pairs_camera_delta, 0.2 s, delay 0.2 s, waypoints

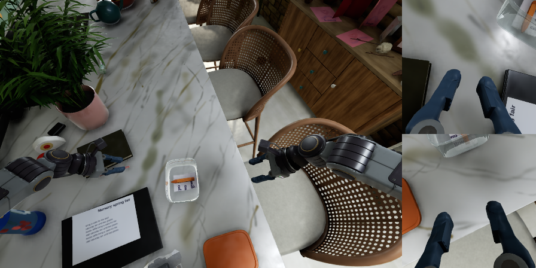R 167 111 530, -58 40 71, 0 -87 49, 40. L -288 108 610, 59 16 80, 40 79 -46, 20. Base. Camera 680, 0 -50 -87

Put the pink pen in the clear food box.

R: position x=+0 y=+0 z=+0 | L: position x=-39 y=+10 z=+30 rotation rx=+1.5 ry=+5.1 rz=+2.9 | base forward=+0 left=+0 turn_left=+0.0
